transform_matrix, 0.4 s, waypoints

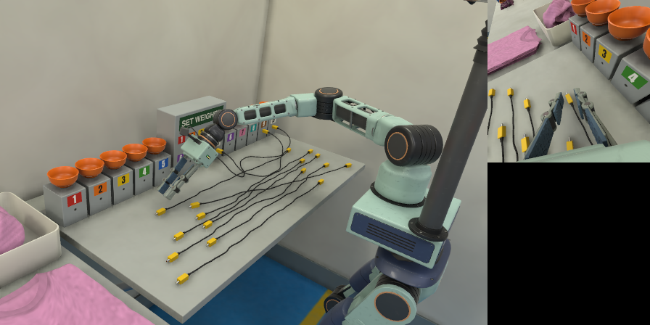R 616 294 894, 18 69 -71, 97 -26 -1, 28. Camera -142 1078 1518, 49 -76 -42, -81 -58 11
matrix: 0.190 0.966 0.176 0.616 0.680 -0.259 0.686 0.294 0.709 -0.010 -0.706 0.894; gripper: 0.028

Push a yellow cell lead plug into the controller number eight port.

matrix: 0.186 0.967 0.176 0.613 0.678 -0.256 0.689 0.307 0.711 -0.009 -0.703 0.878
